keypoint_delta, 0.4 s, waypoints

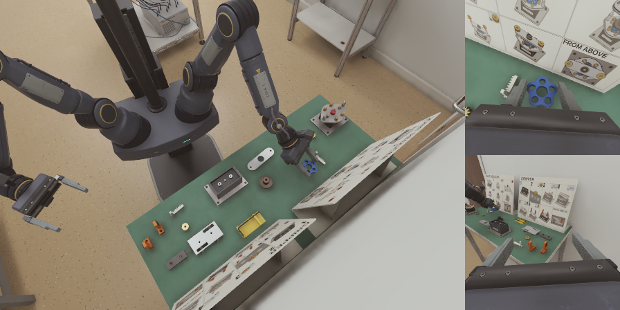R -486 676 189, 92 20 -33, -31 -11 -94, 110. L 239 830 372, 61 68 -40, -55 0 -83, 57. Base. Camera 890, -4 89 45, 100 4 0

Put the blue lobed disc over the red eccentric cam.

R500500500 L530460542566501579493500585
